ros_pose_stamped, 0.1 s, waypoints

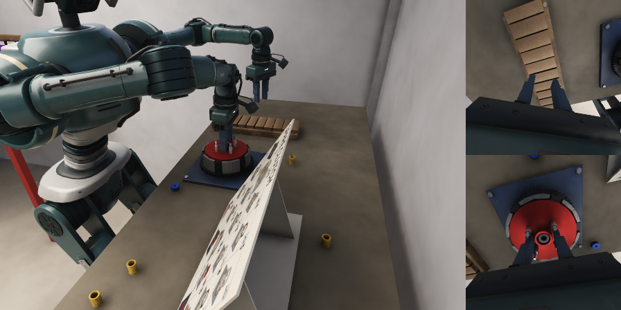R 340 147 89, -2 -2 -100, 1 -100 2, 38. L 382 430 137, 1 0 -100, -49 -87 0, 32. Base. Camera 607 -600 531, -27 81 -52, 95 30 -3
right_pose: {position: {x: 0.3403, y: 0.1467, z: 0.0889}, orientation: {x: 1.000, y: 0.004, z: -0.011, w: 0.010}}
right_gripper: {position: 0.0376}
left_pose: {position: {x: 0.3818, y: 0.4296, z: 0.1367}, orientation: {x: 0.968, y: -0.252, z: 0.003, w: 0.001}}
left_gripper: {position: 0.0320}
base: {forward: 0.0000, left: 0.0000, turn_left: 0.000}

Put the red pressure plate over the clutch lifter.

right_pose: {position: {x: 0.3401, y: 0.1467, z: 0.0896}, orientation: {x: 1.000, y: 0.004, z: -0.011, w: 0.010}}
right_gripper: {position: 0.0454}
left_pose: {position: {x: 0.3816, y: 0.4303, z: 0.1366}, orientation: {x: 0.966, y: -0.257, z: 0.002, w: 0.003}}
left_gripper: {position: 0.0416}
base: {forward: -0.0002, left: 0.0004, turn_left: 0.000}
